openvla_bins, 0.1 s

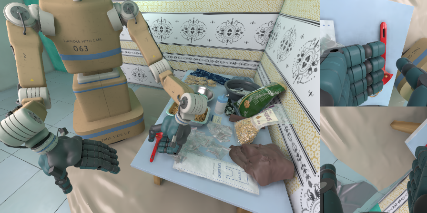R -253 241 522, 37 71 60, 85 -51 9, 156, tips 0 -96 181, 43 93 184, 14 93 184, -14 93 184, -43 93 184. L 18 173 668, -36 69 63, -90 -44 -4, 26, tips 0 62 180, 43 10 167, 14 10 167, -14 10 167, -43 10 167. Camera 575, -1 -81 -59

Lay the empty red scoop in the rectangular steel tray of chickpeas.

128 128 128 128 128 128 255 128 128 128 128 128 128 128 128 128 128 128 128 128 128 128 126 132 132 128 128 129 44 128 128 128 128 128 128 128 128 128 128 128 128 128 128 128
